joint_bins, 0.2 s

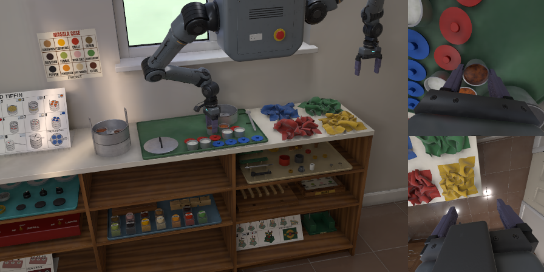R joints 14 124 -70 115 -32 12 96, 166 -627 1125, 0 0 -100, 0 -100 0, 94. L joints 35 35 -83 99 -65 -46 63, 285 142 874, 0 0 -100, 97 22 0, 55. Torso joints 637. Base. Camera -1623 566 1822, 87 -17 -45, -22 -98 -4

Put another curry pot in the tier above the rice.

128 128 128 128 128 128 128 255 128 128 128 128 128 128 128 122 128 128 128 128
